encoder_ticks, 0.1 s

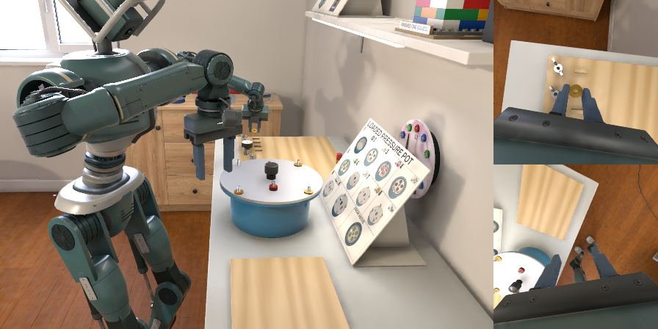R joints 103 46 -85 102 -77 102 88, 444 -202 294, 0 0 -100, -51 -86 0, 58. L joints 93 109 -113 91 -118 74 99, 194 715 75, -17 40 -90, 95 31 -4, 25. Torso joints 465. Base. Camera 787 -902 635, -33 86 -39, 93 37 1
3225,2575,1080,3212,1168,3210,3051,58,3107,3289,758,3085,700,2889,3169,25,465,0,0,2048

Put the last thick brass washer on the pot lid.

3224,2575,1079,3212,1167,3209,3051,58,3113,3323,793,3216,699,2944,3119,0,465,0,0,2048
